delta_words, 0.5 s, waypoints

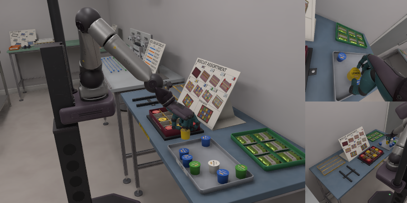R 95 515 1050, 1 100 1, 93 -1 -36, 22, tips 17 21 107, 17 71 108, 6 44 64, -10 42 57, -22 42 52. Base. Camera 1460, -3 34 94, 100 7 0

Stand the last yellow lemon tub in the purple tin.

R left 35 away 209 tipaway 1 ccw 5 close 15t500503498i501495498m500500500r500500500l500500500
